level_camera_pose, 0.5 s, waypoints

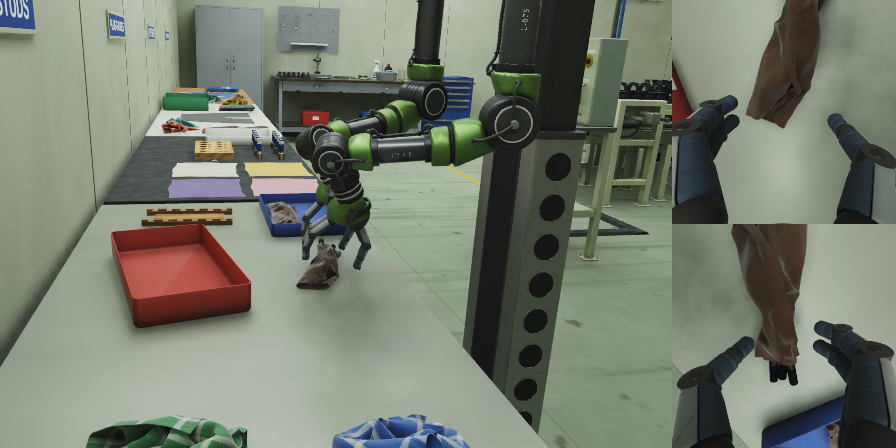R -9 444 1349, -17 98 -11, -99 -17 2, 66, tips 0 -42 145, 12 41 147, -12 40 147. L 9 433 1202, -27 95 15, 96 25 13, 100, tips 0 59 146, 12 -58 147, -12 -58 147. Base. Camera 1316, 1 29 96, 100 -4 0
R498611587483598489401483502066t500500500i500500500m500500500 L502608550473595515596525513100t500500500i500500500m500500500 B500500500

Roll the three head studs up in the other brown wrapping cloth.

R500611601483597485402485511066 L497609562475595516597525505100
